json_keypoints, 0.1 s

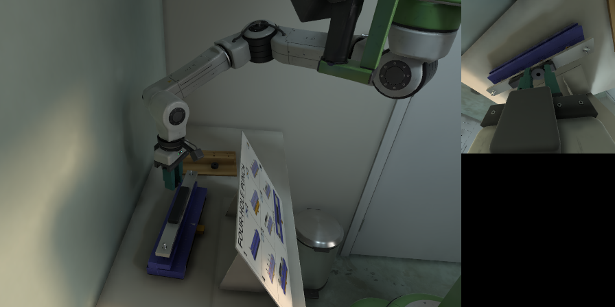R 786 265 151, 0 0 -100, 9 -100 0, 27. Base. Camera 303 832 769, 39 -72 -57, -86 -51 5
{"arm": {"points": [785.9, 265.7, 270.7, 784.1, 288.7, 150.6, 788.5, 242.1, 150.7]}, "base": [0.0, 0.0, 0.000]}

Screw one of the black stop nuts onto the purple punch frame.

{"arm": {"points": [754.0, 321.3, 278.7, 749.7, 330.4, 158.7, 757.8, 312.1, 158.7]}}
